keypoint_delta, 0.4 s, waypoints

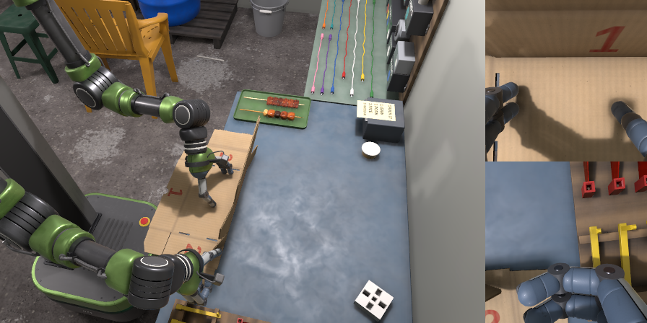R -115 861 280, 24 96 -10, -25 -3 -97, 64, tips 0 -102 127, 12 -21 98, -12 -22 97. L -101 883 596, 36 93 -8, -33 4 -94, 98, tips 0 58 145, 12 -58 147, -12 -58 146. Base. Camera 1684, -3 79 61, 100 4 0

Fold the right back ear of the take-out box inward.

R459536546517479534528507542t500499499i500500500m500500501 L499516497498506505501496513t500502501i500500500m500500501 B500500500
